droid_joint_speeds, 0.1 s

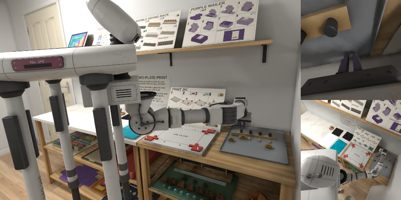R joints 3 88 -96 60 -91 52 4, 898 388 826, 32 42 -85, -80 60 0, 13. Torso joints 591. Base. Camera 238 -739 1326, 5 97 -23, 99 -7 -7

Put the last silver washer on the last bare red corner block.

[-0.72, 0.01, 0.08, -1.25, 0.34, 0.62, -0.60, 0.74, 0.000, 0.000, 0.000, 0.00]
